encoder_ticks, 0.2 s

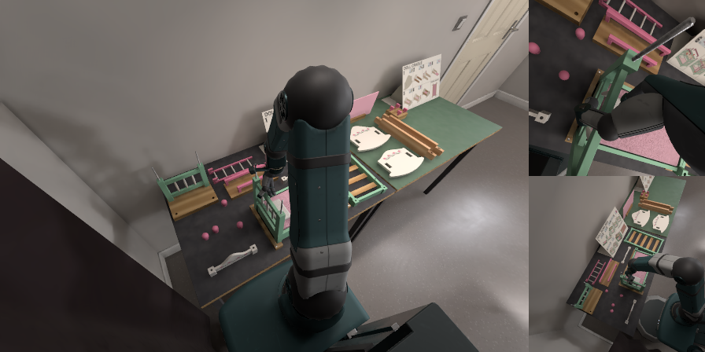R joints 17 24 124 30 -3, 414 -96 208, -56 14 -82, 79 -20 -58, 0, tips 62 31 96, 20 33 103, 6 36 101. Torso joints 727. Base. Camera 10 138 895, 57 -29 -77, -45 -89 0
2244,2324,3457,2390,2015,0,62,31,96,20,33,103,6,36,101,727,0,0,2048

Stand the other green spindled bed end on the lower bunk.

2234,2254,3475,2425,2062,0,63,31,96,20,33,103,6,36,100,727,0,0,2048
